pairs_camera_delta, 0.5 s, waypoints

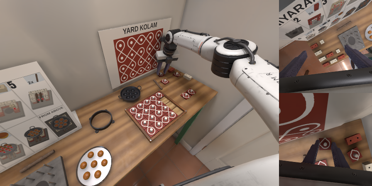R 152 -146 742, -6 50 86, 98 -15 15, 40. L -470 151 149, 0 71 71, 96 -19 20, 128. Base. Head -16 45. Camera 450, 0 -71 -71

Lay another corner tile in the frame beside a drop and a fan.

R: position x=+0 y=-1 z=-2 rotation rx=+0.0 ry=-0.4 rz=-0.4 grip=-40 | L: position x=+0 y=+0 z=+0 | base forward=+0 left=+0 turn_left=+0.0
